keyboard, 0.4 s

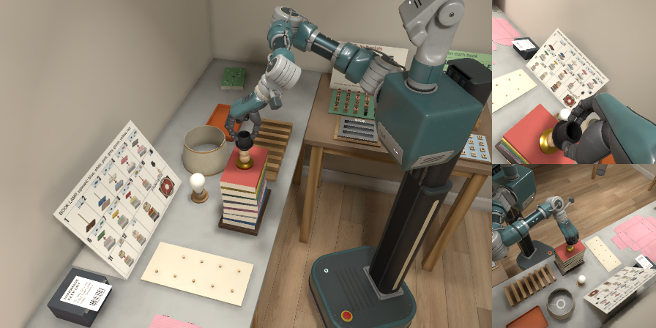R -15 716 869, 1 100 -2, -100 1 6, 31, tips 15 24 124, 23 70 125, 6 70 125, -10 43 56, -22 42 51. Base. Camera 1054, -1 69 72, 100 1 0

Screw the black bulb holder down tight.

> e19 x15
